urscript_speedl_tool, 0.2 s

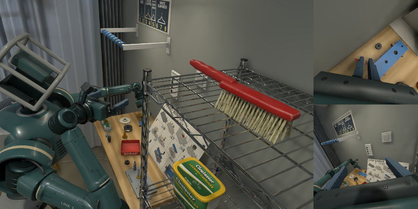R -141 350 689, 47 7 88, 88 0 -47, 110. L -14 780 1325, 48 85 -23, -43 0 -90, 13. Base. Camera 850, 2 47 88, 100 -5 0

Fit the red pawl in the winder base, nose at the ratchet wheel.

speedl(in_tool([0.000, 0.000, 0.000, 0.00, 0.00, 0.00]), a=5) # right
rq_move(0) # right
speedl(in_tool([0.000, 0.000, 0.000, 0.00, 0.00, 0.00]), a=5) # left
rq_move(255) # left
set_base([0.000, 0.000, 0.00])
